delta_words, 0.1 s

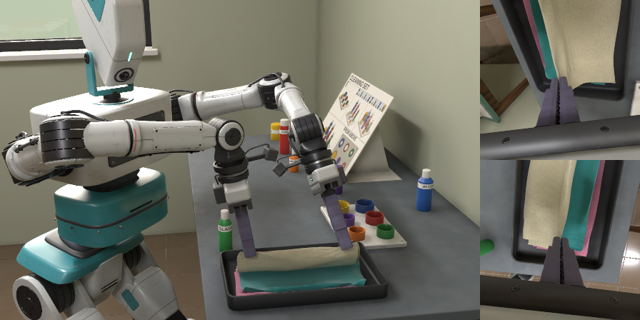R 7 571 1115, 17 98 2, 9 0 -100, 2. L 212 573 1138, 28 87 -41, -2 43 90, 2. Base. Camera 654, -1 32 95, 100 2 0

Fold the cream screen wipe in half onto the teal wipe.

R right 1 down 18 near 20 tipaway 0 close 2 L right 3 down 17 near 19 tipaway 0 close 1 B500500500
